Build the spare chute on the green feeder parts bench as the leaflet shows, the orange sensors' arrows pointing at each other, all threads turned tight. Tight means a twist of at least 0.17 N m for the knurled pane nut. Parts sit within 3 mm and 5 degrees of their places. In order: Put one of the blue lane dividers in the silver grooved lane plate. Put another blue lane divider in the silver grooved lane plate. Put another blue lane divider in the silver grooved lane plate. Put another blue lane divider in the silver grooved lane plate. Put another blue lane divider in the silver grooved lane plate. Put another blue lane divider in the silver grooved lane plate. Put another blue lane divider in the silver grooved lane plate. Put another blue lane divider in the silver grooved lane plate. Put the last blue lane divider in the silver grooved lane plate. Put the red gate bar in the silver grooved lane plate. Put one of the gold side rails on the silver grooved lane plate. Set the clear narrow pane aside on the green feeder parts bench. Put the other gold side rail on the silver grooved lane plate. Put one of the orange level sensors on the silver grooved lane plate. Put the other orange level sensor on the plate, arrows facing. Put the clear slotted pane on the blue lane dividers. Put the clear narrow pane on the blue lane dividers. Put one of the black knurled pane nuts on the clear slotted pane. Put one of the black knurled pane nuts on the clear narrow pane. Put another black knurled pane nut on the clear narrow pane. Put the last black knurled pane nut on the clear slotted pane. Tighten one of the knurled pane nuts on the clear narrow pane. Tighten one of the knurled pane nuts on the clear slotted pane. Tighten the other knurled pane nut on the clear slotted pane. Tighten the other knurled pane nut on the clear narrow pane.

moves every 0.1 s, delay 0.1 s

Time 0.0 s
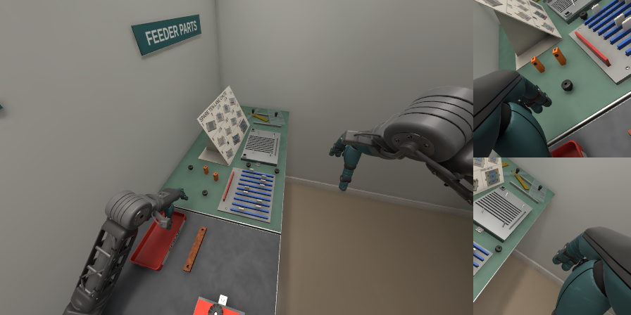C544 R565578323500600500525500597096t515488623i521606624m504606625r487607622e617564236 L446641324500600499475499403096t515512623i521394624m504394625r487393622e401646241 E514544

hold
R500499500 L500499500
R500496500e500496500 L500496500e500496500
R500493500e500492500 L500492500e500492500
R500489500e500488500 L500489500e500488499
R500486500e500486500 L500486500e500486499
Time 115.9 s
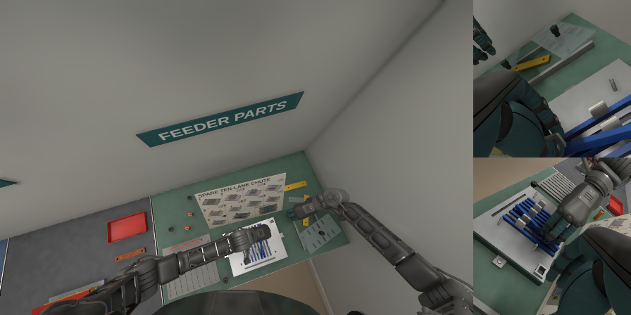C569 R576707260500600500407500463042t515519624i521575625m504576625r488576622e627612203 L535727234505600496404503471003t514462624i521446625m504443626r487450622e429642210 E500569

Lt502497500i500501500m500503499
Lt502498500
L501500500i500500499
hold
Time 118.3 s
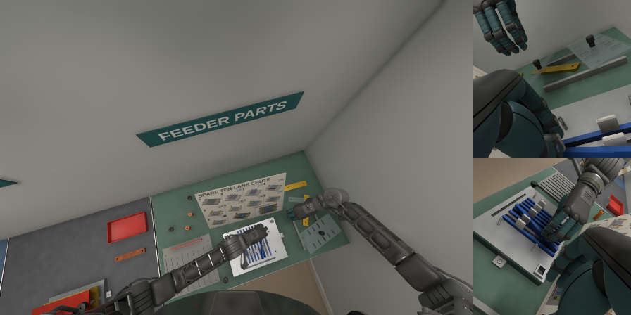C569 R576707260500600500407500463042t515519624i521575625m504576625r488576622e627612203 L535727234526596498417522449005t513463624i520446625m504441627r487450622e429641195 E500569

L501499500502507504500
L502499501503511506500t505493499i500502500m500507497
L502499501503513508500t505491498i500504499
L502499501503514508500m500507497
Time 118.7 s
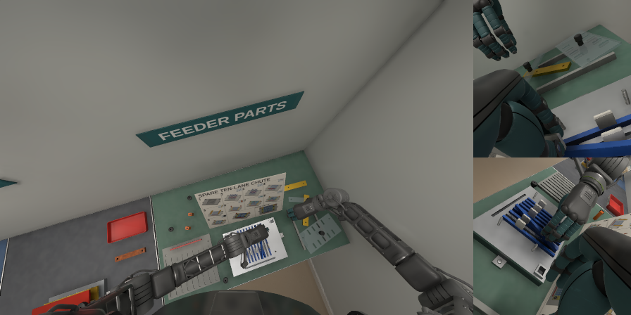C569 R576707260500600500407500463042t515519624i521575625m504576625r488576622e627612203 L535727234518598498409516462004t514463625i521446625m504442627r487450622e427641203 E500569

L502499500503514508500t503493498i500502499m500506497
L501498500503514508500t503495498i500501499
L501497500503515507500t502496499m500504498
L500495501502515504500t501497499i500501500
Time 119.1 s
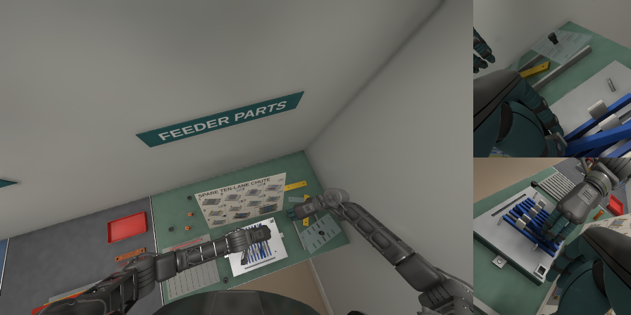C569 R576707260500600500407500463042t515519624i521575625m504576625r488576622e627612203 L535726234507600501402507482003t516462624i521446625m504443626r487450622e427641216 E500569

L499493501501513502500t501494498i500502499
L498489501500508500500t501493498i500504499
L499486500
L500484500499499500500t500493498
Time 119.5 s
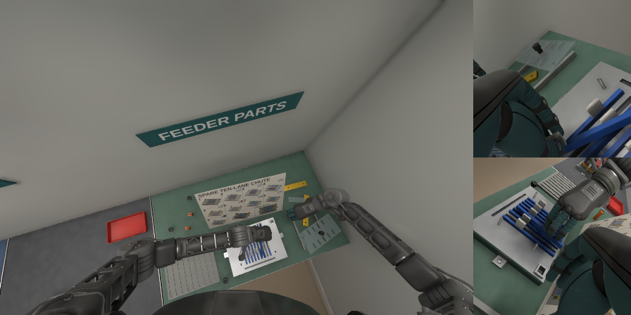C569 R576707260500600500407500463042t515519624i521575625m504576625r488576622e627612203 L534722235506600501400506495002t516462624i521446625m504445625r487450622e425639224 E500569

L500485500500498500500
L500490500500498500500t500495499i499502499
Lt500496499m500501500
Lt500497499
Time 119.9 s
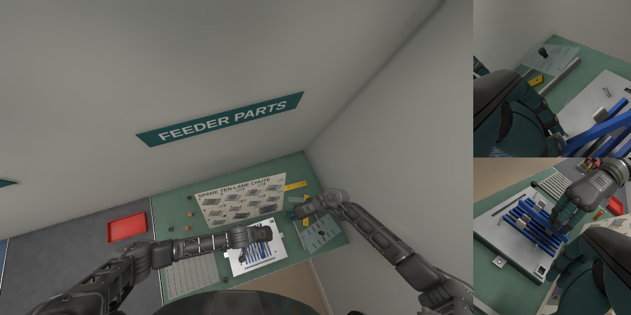C569 R576707260500600500407500463042t515519624i521575625m504576625r488576622e627612203 L534718235506600501400506493002t516462624i521445625m504445625r487450622e424639222 E500569

Li500502500
Lt499498500i500501500
L500499501499497499500m500500499
L500498501497494497500
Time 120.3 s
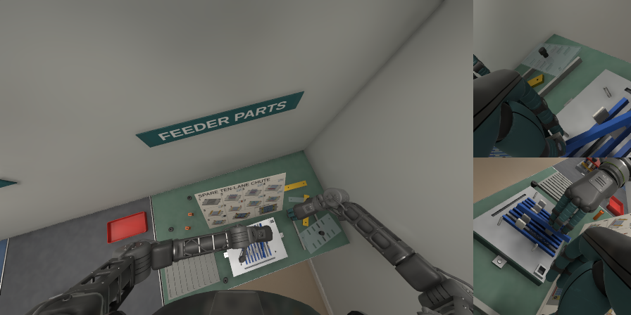C569 R576707260500600500407500463042t515519624i521575625m504576625r488576622e627612203 L535717235506600500401506491003t515463625i521445626m504445625r487450622e423640222 E500569

L500498500496490496500t500498499m500499500e495501489
L499499500495488495500
L500499501496489495500m500501500
L500501501497492496500
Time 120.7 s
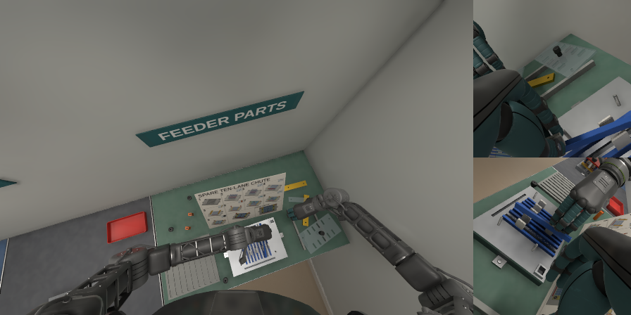C569 R576707260500600500407500463042t515519624i521575625m504576625r488576622e627612203 L534717235513599495404511476003t515463625i521445626m504444625r487450622e422640217 E500569

hold
L500501500
L500505501
L500510500499499499500
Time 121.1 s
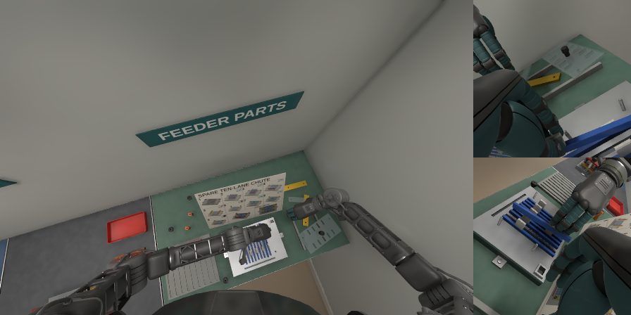C569 R576707260500600500407500463042t515519624i521575625m504576625r488576622e627612203 L535718235515599495405513472003t515463625i521445626m504444625r487450622e422640215 E500569

L500513501
L500514500499500500500
L500514501
L500513501
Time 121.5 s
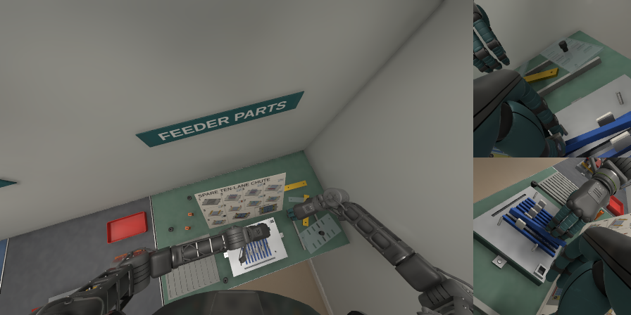C569 R576707260500600500407500463042t515519624i521575625m504576625r488576622e627612203 L535724235515599493405513472003t515463625i521445626m504444625r487450622e424641216 E500569

L499508500
hold
hold
L500500500
